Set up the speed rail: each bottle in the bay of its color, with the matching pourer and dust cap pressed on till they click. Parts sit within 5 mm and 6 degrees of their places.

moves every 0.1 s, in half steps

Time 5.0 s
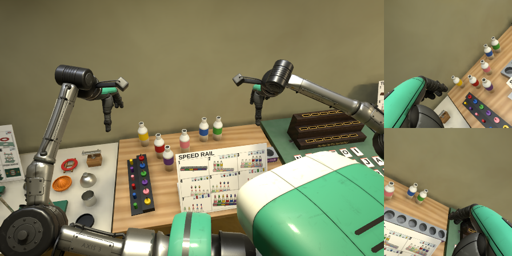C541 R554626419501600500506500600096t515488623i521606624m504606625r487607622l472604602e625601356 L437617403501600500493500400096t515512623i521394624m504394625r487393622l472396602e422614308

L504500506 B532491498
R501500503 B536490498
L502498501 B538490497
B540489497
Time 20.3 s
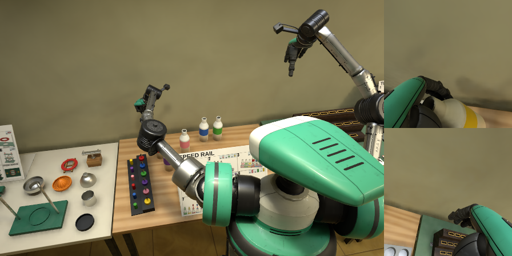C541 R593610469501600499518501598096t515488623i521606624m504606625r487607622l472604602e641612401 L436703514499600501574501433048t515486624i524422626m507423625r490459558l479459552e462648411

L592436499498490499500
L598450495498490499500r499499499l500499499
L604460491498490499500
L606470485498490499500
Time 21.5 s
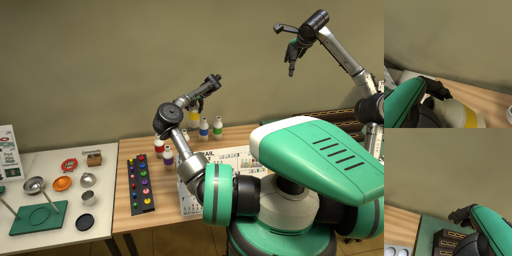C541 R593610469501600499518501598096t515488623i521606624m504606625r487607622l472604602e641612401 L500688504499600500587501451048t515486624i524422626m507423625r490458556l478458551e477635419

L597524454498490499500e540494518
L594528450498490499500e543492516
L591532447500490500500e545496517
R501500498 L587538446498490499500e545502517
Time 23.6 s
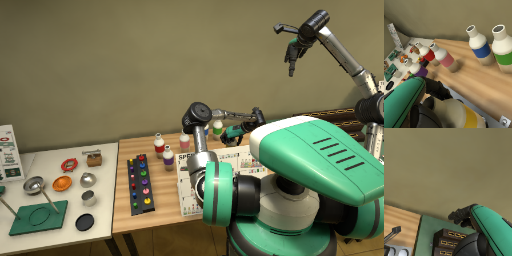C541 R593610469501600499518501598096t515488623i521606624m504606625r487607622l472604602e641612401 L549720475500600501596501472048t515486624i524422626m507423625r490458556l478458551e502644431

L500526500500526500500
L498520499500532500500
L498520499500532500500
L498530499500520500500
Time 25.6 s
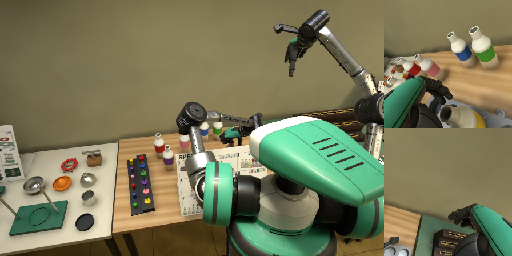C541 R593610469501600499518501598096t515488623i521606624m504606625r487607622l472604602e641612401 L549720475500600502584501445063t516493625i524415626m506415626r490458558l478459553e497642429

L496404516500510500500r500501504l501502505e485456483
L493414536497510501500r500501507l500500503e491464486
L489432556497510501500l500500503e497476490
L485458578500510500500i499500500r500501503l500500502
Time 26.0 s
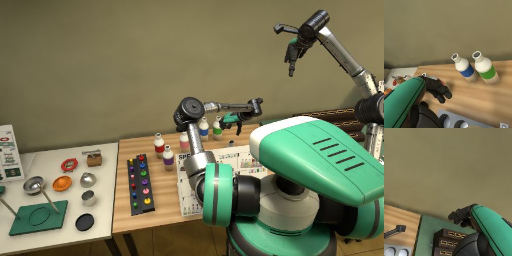C541 R593610469501600499518500598096t515488623i521606624m504606625r487607622l472604602e641612401 L547703484500600500579501439066t515494625i524413626m506413626r490460565l478460557e495635426

L481478593500510500500r500500502
L478500601500510500500r500500501
L478512601500510500500l501500501
L479522599503510499500e531530514
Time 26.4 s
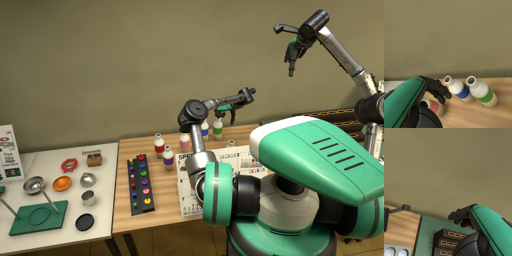C541 R593610469501600499518500598096t515488623i521606624m504606625r487607622l472604602e641612401 L542703502499600499576500434066t515494625i523413626m506413626r490460566l478460558e499639429

Re499500502 L481528595503510499500l501501501e541536516
L481532589502510501500e547542516
L484532580502510501500
L490528560504508500500
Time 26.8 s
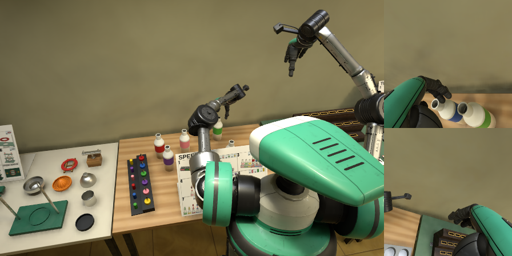C541 R593610469501600499518501598096t515488623i521606624m504606625r487607622l472604602e641612401 L537710522500600498570499429066t515494625i523413626m506413626r490460566l479461559e508648432

L493520540504506500500
L497510520
hold
hold
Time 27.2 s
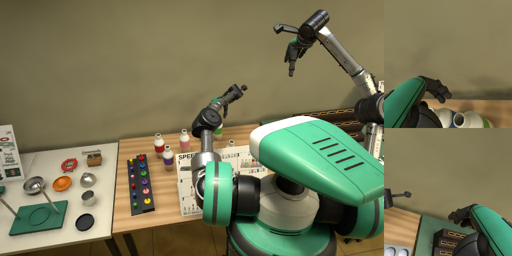C541 R593610469501600499518501598096t515488623i521606624m504606625r487607622l472604602e641612401 L536712526500600500569500427066t515494625i523413626m506413626r490460566l479461559e512652433

hold
L500518500
L503540499
L503564499
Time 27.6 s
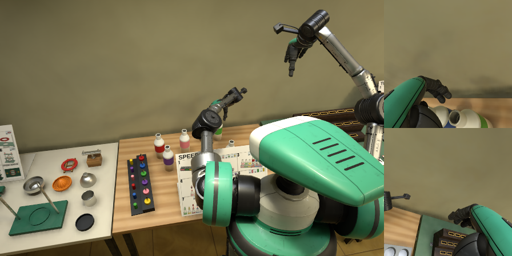C541 R593610469501600499518501598096t515488623i521606624m504606625r487607622l472604602e641612401 L537717526500600500569500427066t515494625i523413626m506413626r490460566l479461559e512654433

L500578500
L500578500
L500566500t500499500i500501500m500503500
L500544500t500496500i500503500m500505500
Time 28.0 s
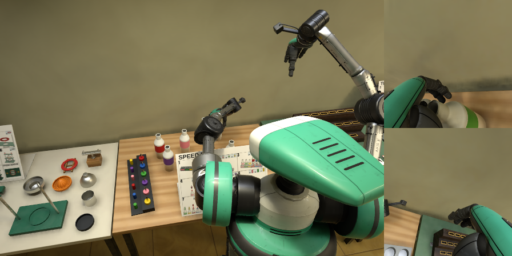C541 R593610469501600499518501598096t515488623i521606624m504606625r487607622l472604602e641612401 L537733526500600500569500427065t515494625i523414626m506415626r490460566l479461559e515663433

L500524500m500505500
L500510500t500496500i500503500m500505500
Lt500497500i500504500m500505500
Lt500497500m500505500
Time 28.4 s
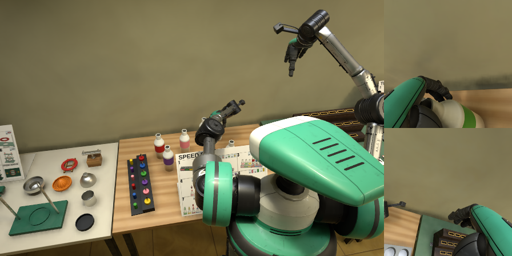C541 R593610469501600499518501598096t515488623i521606624m504606625r487607622l472604602e641612401 L537735526500600500569500427056t515490625i523417626m506420626r490460566l479461559e516665433

Lt500497500i500504500m500506500
Lt500501500i500505500m500501500
Li500505500
Li500505499
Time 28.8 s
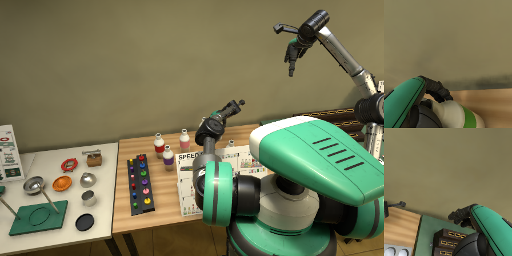C541 R593610469501600499518501598096t515488623i521606624m504606625r487607622l472604602e641612401 L537735526500600500569500427053t515490625i523423626m506422626r490460566l479461559e516665433

Li500506500
Lt500496499i500502499m500503499
Lt501485498i500505499m500507498r500500498l500500498
Lt501476497i499509498m500511497r500500497
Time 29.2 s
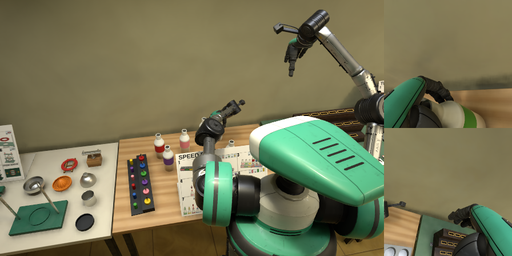C541 R593610469501600499518501598096t515488623i521606624m504606625r487607622l472604602e641612401 L537735526500600500569500427050t515489624i524425625m506424625r490460566l479461559e516665433

Lt501474496i499512498m500512497l501500497
L500496500t501474496i499514498m499514497r500500497
L501482498r500500497l501499497
L498464493500496500500r500500497e487468499
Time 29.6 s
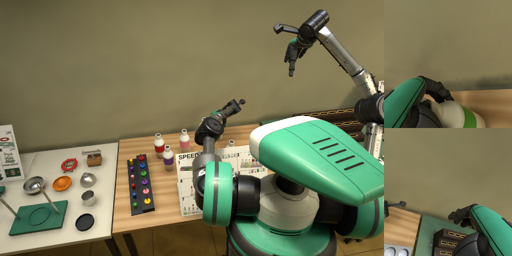C541 R593610469501600499518501598096t515488623i521606624m504606625r487607622l472604602e641612401 L537733526500600500569500428048t515488624i524426626m506424626r490460562l479460555e515664433

L496448473500492500500m500513496r500500497l500500498
L492440448500490500500r500500497l500500498
L487442422498488499500
L485452404498486499500e419436482
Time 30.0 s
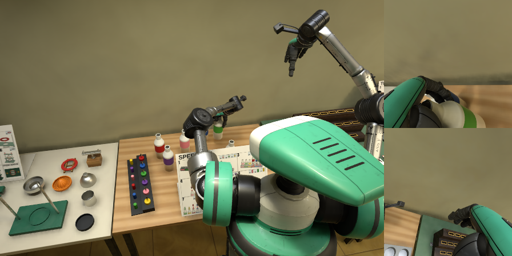C541 R593610469501600499518501598096t515488623i521606624m504606625r487607622l472604602e641612401 L535722516500600501574501432048t515488624i524426626m506425625r490460559l479460553e504652432

L485466394498486499500r500499498l500499499e425444478
L485474389498486499500e437454476
L485482389496486500500
L486488392496486500500r499499499l500499499
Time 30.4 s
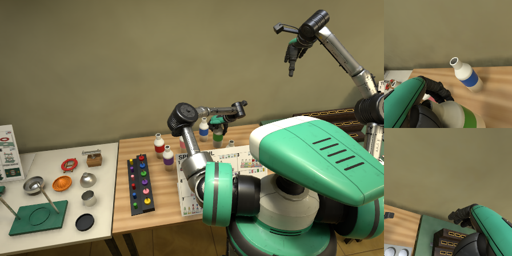C541 R593610469501600499518501598096t515488623i521606624m504606625r487607622l472604602e641612401 L532716491500600501581501441048t515488624i524426626m506425625r490459557l479459552e489642427

L486494396498486499500
L485500404498488499500e465484480
L489508427496490500500t502474495i498513497r500498499e479490488
L495512453497492501500
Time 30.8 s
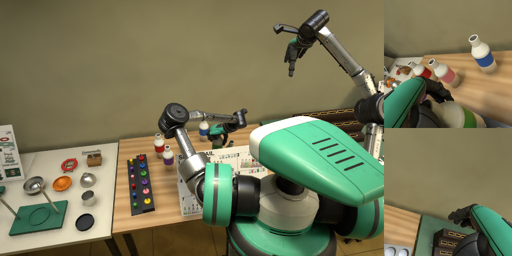C541 R593610469501600499518500598096t515488623i521606624m504606625r487607622l472604602e641612401 L530716473500600501585500448048t515488624i524426626m506425625r490458556l478458551e481639423

L500510478
L500504494497498501500
L500500500
hold
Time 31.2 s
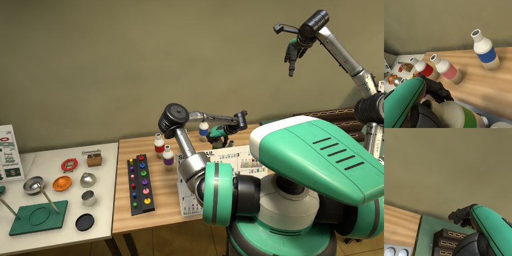C541 R593610469501600499518501598096t515488623i521606624m504606625r487607622l472604602e641612401 L530718472500600500586500449048t516488624i524426625m506425625r490457556l478458551e481639423

hold
L499502504497500501500
L498508510
L498516510
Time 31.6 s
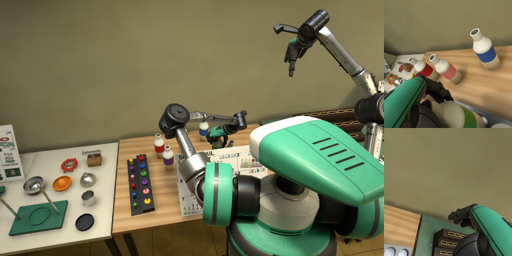C541 R593610469501600499518500598096t515488623i521606624m504606625r487607622l472604602e641612401 L530718473499600499586500449048t516488624i524426625m506425625r490457556l478458551e482640423

L499522504499502502500
L500524500500514500500
L501524498500526500500
L501520498500532500500
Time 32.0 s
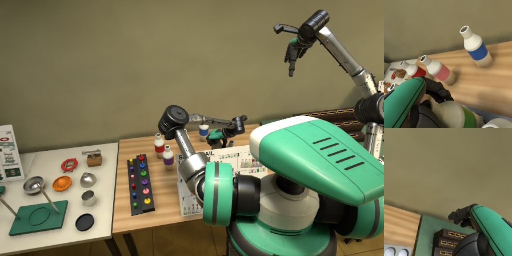C541 R593610469501600499518501598096t515488623i521606624m504606625r487607622l472604602e641612401 L530724473498600498579500439048t516488624i524426625m506425625r490457556l478458551e481642424

L501520498500528500500
L500530500501506498500e505508504
L498542499501482498500
L500538500500470500500
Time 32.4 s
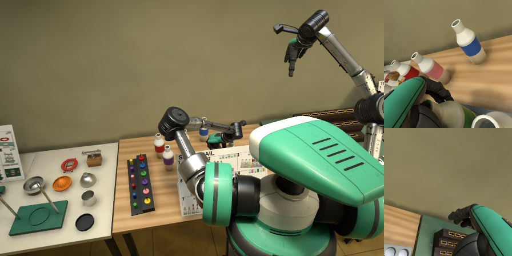C541 R593610469501600499518501598096t515488623i521606624m504606625r487607622l472604602e641612401 L530730473499600499577500437048t516488624i524426625m506425625r490457556l478458551e481644424

L500528500500468500500
L500514500502480501500
hold
hold
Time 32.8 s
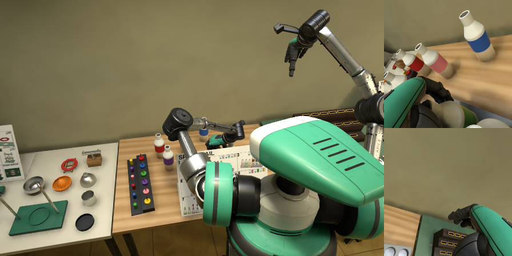C541 R593610468501600499518500598096t515488623i521606624m504606625r487607622l472604602e641612401 L530734473499600499586501449048t516489624i524427625m506425625r490457556l478458551e484647426

hold
L501502498t501480497i499509498m500509497
L501500498500500500500t500493500i500503500m500503500
Lt500501500i500499500m500499500
L498498499t500501500i500499500m500499500
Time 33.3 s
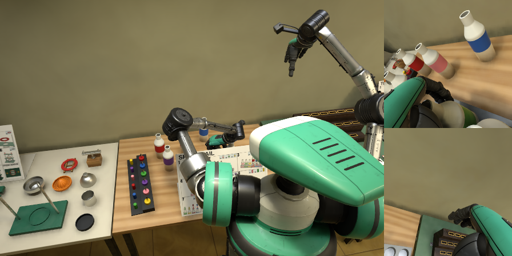C541 R593610469501600499518501598096t515488623i521606624m504606625r487607622l472604602e641612401 L530733473499600499586500449050t515490624i524425626m506424625r490457556l478458551e484647426

L501486498t500502500i500498500m500498500
L501470498500502500500t500502500i500498500m500498500
L500444500500504500500t500505500i500493500m500493500r500501501l500501501
L498426499500504500500t500505500i500489500m500490500r500501502l501502503e487464484
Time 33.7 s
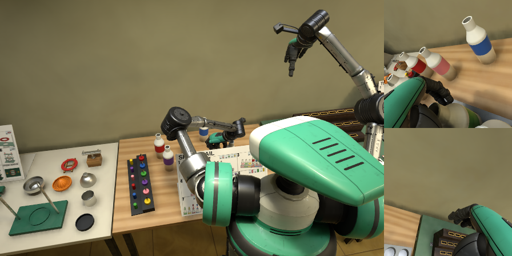C541 R593610469501600499518501598096t515488623i521606624m504606625r487607622l472604602e641612401 L530729473499600499586500448054t516492624i524423626m506422625r490457556l478458551e482644425

L498414499500504500500t500502500m500492500r500502506l501502505e484460481
L494414504500504500500t500499500r500501504e481460478
L480430514500504500500r500501507
L464452521500506500500l500500502
